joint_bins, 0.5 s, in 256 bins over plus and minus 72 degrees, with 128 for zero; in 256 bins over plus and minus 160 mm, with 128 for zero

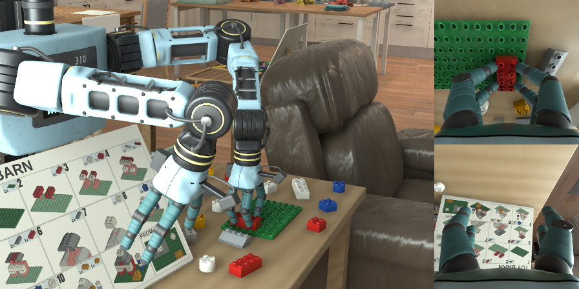R joints 105 24 -115 51 120 -106 108, 531 -235 200, -39 -4 -92, 11 -99 0, 112, tips 19 -66 131, 19 66 131, -19 66 131, -19 -66 131. L joints 100 52 -124 110 87 -65 152, 428 224 27, -1 1 -100, 8 -100 -1, 24, tips 19 20 129, 19 -21 130, -19 -21 130, -19 20 130. Torso joints 617. Base. Camera 1071 -957 626, -50 81 -30, 85 52 1

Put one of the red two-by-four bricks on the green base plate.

128 128 128 129 128 128 128 255 128 128 128 128 128 128 128 128 128 128 128 128 128 128 128 128 128 128 128 77 128 154 139 128 91 150 128 90 150 128 165 150 128 128 128 128
